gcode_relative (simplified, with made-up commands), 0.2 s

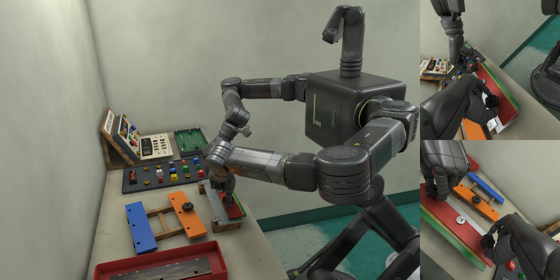R 433 -120 88, 0 0 -100, 99 16 0, 14, tips 11 27 123, 17 68 125, 7 45 63, -10 43 56, -22 42 51. L 438 60 87, 0 0 -100, 20 98 0, 16, tips 15 -26 124, 15 -68 125, 7 -45 62, -10 -43 55, -22 -42 50. Base. Camera 653 870 637, -19 -90 -38, -97 23 -7

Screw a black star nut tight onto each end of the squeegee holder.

T1 G91 G1 X0.0 Y0.0 Z0.0 A0.0 B0.1 C-8.8 S0.5
T2 G91 G1 X0.5 Y0.2 Z-0.1 A-0.3 B0.2 C-20.7 S0.4
T2 M100 (thumb) 0.6 -5.4 -4.5
T2 M100 (index) 1.3 5.6 -5.5
T2 M100 (ring) 0.3 -0.2 1.3
